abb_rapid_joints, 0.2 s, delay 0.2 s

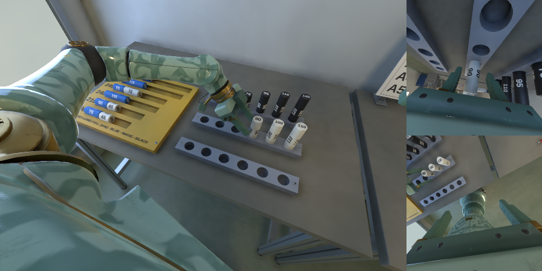R joints 138 29 -93 101 -95 122 -148, 399 -100 354, 0 0 -100, 0 -100 0, 110. L joints 82 56 -87 102 121 -51 -30, 521 158 61, 18 -68 -71, 97 25 0, 56. Torso joints 293. Base. Head 38 52. Camera 144 46 471, 49 38 -79, 61 -79 0
T_ROB_R: MoveAbsJ [138.3,28.6,-93.0,101.2,-95.2,122.3,-147.7], vmax, fine, tool0;
T_ROB_R: g_MoveTo 110.0;
T_ROB_L: MoveAbsJ [81.7,55.9,-87.3,101.6,120.5,-51.0,-30.2], vmax, fine, tool0;
T_ROB_L: g_MoveTo 55.9;
Set_torso [292.6];
Set_base [0.0,0.0,0.0];
Set_head [37.9,51.9];

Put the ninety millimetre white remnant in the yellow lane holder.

T_ROB_L: MoveAbsJ [80.7,53.9,-87.6,100.4,118.9,-49.6,-29.9], vmax, fine, tool0;
T_ROB_L: g_MoveTo 31.7;
Set_base [-0.1,0.0,0.0];
Set_head [37.8,51.9];
